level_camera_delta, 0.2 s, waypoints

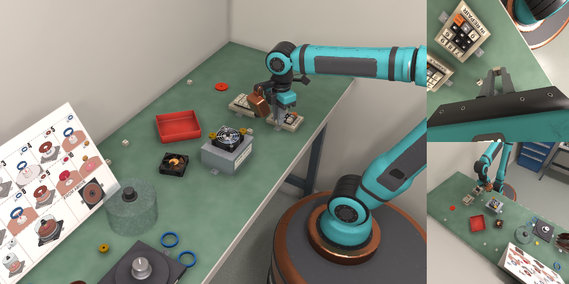R 209 928 1206, 2 100 -4, 49 -5 -87, 16. Base. Camera 1817, 0 65 76, 100 1 0

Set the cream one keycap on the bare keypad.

R512502527501549500495 B500500500
